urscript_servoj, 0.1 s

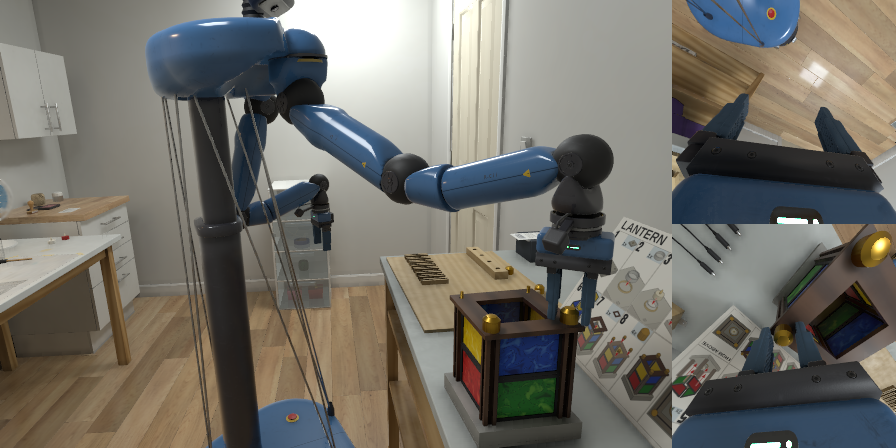R joints 71 59 47 0 -105 -107, 290 -825 208, 0 0 -100, -59 81 0, 33. L joints 9 -25 134 0 -109 -9, 271 244 41, 0 0 -100, 0 100 0, 94. Torso joints 726. Base. Camera -248 -1283 512, 34 91 -24, 93 -36 -5
servoj([1.2402, 1.0211, 0.8197, 0.0009, -1.8400, -1.8730]) # right
rq_move(165) # right
servoj([0.1499, -0.4363, 2.3388, 0.0013, -1.9015, -0.1540]) # left
rq_move(0) # left
set_torso([0.726])
set_base([0.000, 0.000, 0.0000])

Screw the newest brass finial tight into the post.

servoj([1.2401, 1.0234, 0.8174, 0.0010, -1.8407, -2.3301]) # right
set_base([0.000, 0.000, 0.0002])
